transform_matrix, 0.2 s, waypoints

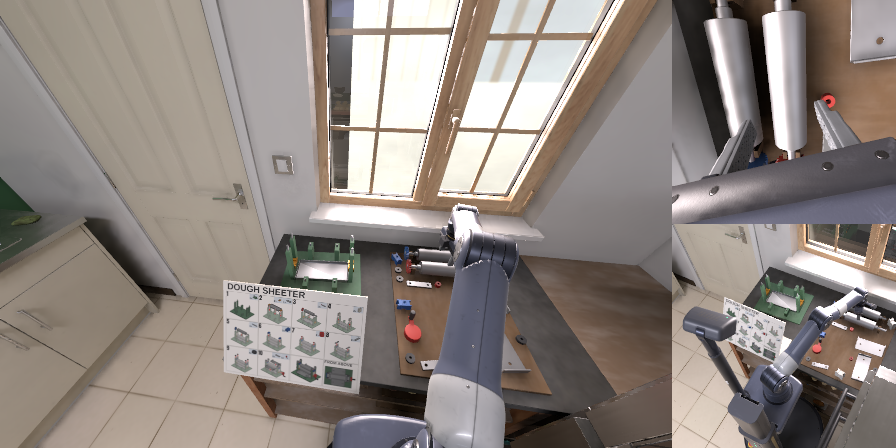R 710 -218 137, 14 -7 -99, -97 -20 -12, 67. Base. Camera 28 162 798, 78 8 -61, 10 -99 0
matrix: 0.194 -0.972 0.135 0.710 -0.976 -0.205 -0.068 -0.218 0.094 -0.119 -0.989 0.137; gripper: 0.067
base: 0.000 0.000 0.000

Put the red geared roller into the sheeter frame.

matrix: 0.021 -0.990 0.136 0.708 -1.000 -0.022 -0.004 -0.227 0.007 -0.136 -0.991 0.132
